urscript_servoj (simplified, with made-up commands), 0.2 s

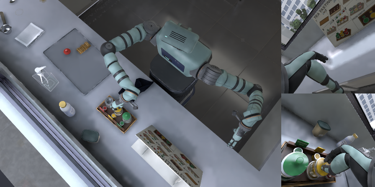R joints 110 39 -83 95 105 -117 149, 572 -48 100, 1 0 -100, 86 -51 1, 10, tips 13 29 104, 17 50 105, 4 54 105. L joints -35 57 80 124 117 -109 48, 253 563 144, 0 -1 -100, -94 -34 0, 81, tips 13 10 103, 18 -89 104, 3 -89 105. Torso joints 170. Base. Camera 781 306 1479, -26 -22 -94, -68 73 2
right: servoj([1.9148, 0.6809, -1.4438, 1.6580, 1.8387, -2.0435, 2.5920])
right: rq_move(222)
right: set_thumb([0.013, 0.029, 0.104])
right: set_index([0.017, 0.050, 0.105])
right: set_middle([0.004, 0.054, 0.105])
left: servoj([-0.6111, 0.9909, 1.4007, 2.1605, 2.0491, -1.9014, 0.8348])
left: rq_move(0)
left: set_thumb([0.013, 0.010, 0.103])
left: set_index([0.018, -0.089, 0.104])
left: set_middle([0.003, -0.089, 0.105])
set_torso([0.170])
set_base([0.000, 0.000, 0.0000])

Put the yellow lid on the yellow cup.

right: servoj([1.9431, 0.6942, -1.4373, 1.6566, 1.8734, -2.0569, 2.5834])
right: rq_move(183)
right: set_thumb([0.013, 0.020, 0.104])
right: set_index([0.017, 0.059, 0.105])
right: set_middle([0.004, 0.062, 0.105])
